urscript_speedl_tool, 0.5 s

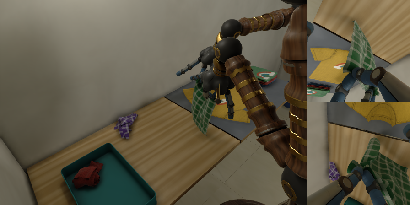R 206 503 928, -34 91 25, 1 27 -96, 0, tips 0 -2 180, 115 0 177, 6 14 180, -123 0 175. L 217 501 742, -1 91 42, -84 21 -49, 0, tips 0 -4 174, 116 0 177, 0 -21 174, -129 0 171. Base. Camera 778, -4 57 82, 100 8 0

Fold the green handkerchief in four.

speedl(in_tool([-0.016, 0.047, 0.080, -0.17, 0.15, -0.21]), a=5) # right
rq_move(255) # right
set_thumb([0.000, 0.000, 0.000]) # right
set_index([0.000, 0.000, 0.000]) # right
set_middle([0.000, 0.000, 0.000]) # right
set_ring([0.000, 0.000, 0.000]) # right
speedl(in_tool([0.047, 0.033, 0.063, -0.11, 0.18, -0.21]), a=5) # left
rq_move(255) # left
set_thumb([0.000, 0.000, 0.000]) # left
set_index([0.000, 0.000, 0.000]) # left
set_middle([0.000, 0.000, 0.000]) # left
set_ring([0.000, 0.000, 0.000]) # left
set_base([0.000, 0.000, 0.000])
